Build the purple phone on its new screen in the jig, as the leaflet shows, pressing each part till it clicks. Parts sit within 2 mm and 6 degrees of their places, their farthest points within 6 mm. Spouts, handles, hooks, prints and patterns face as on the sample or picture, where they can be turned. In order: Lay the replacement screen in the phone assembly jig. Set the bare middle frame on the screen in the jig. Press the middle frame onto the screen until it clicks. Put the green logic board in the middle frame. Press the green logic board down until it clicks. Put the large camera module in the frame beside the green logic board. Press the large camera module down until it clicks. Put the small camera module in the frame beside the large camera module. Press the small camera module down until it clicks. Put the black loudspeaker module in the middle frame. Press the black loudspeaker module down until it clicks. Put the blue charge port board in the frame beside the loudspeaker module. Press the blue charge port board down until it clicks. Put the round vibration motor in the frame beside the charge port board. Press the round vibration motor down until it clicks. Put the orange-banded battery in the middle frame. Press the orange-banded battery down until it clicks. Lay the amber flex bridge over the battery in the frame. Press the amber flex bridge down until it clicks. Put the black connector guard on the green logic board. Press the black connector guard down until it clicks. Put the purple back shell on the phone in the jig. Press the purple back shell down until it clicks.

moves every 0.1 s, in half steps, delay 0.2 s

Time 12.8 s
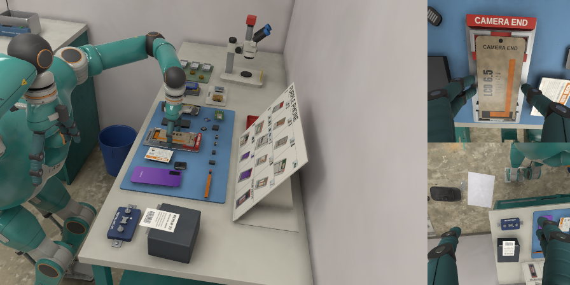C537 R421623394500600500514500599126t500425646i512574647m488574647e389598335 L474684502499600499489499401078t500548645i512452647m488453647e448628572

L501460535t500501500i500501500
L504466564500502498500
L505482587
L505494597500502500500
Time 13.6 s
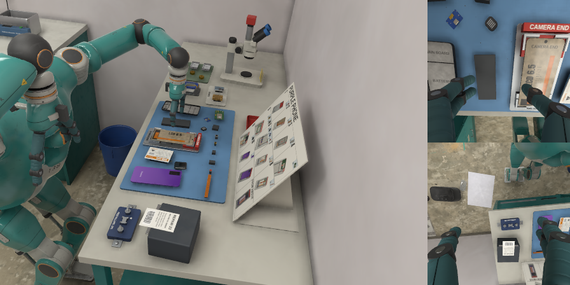C537 R421623394500600500514500599126t500425646i512574647m488574647e389598335 L476676525499600500487500401079t500548645i512452647m488453647e432621587

L505502595502502498500
L504504582
L503512556500502500500
L502518529
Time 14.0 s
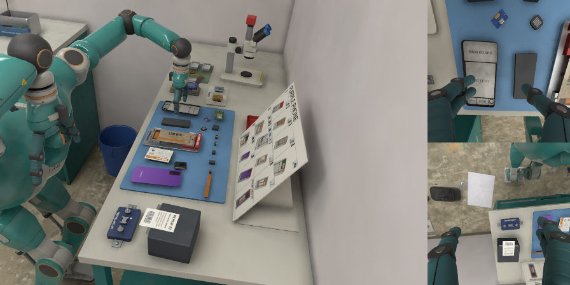C537 R421623394500600500514500599126t500425646i512574647m488574647e389598335 L477676547500600501485501401079t500548645i512452647m488453647e419616593

L500514510
hold
L500500500
hold
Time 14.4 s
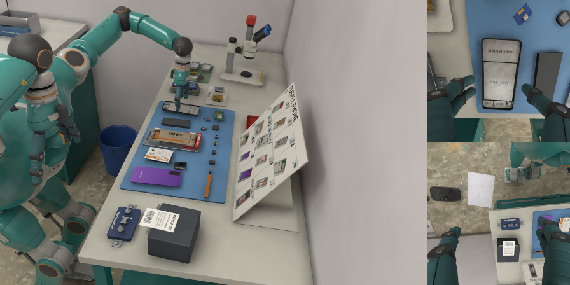C537 R421623394500600500514500599126t500425646i512574647m488574647e389598335 L477679555500600501485501401079t500548645i512452647m488453647e414614595

hold
L504516499
L507530497
L504530499
L500522500
